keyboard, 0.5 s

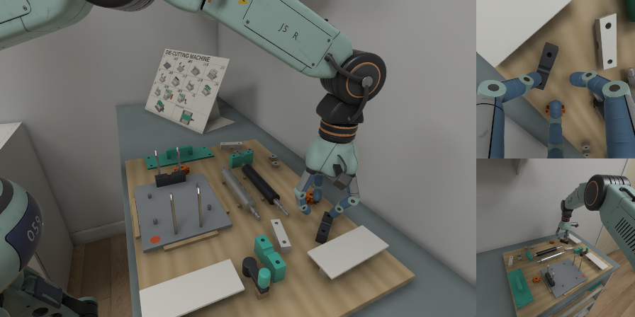R 174 321 393, 0 100 -1, -79 0 62, 43, tips 0 -30 147, 25 15 147, -26 15 146. Base. Camera 1237, 1 49 87, 100 -3 0

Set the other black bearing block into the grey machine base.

> d12 f3 s4 q7 j1
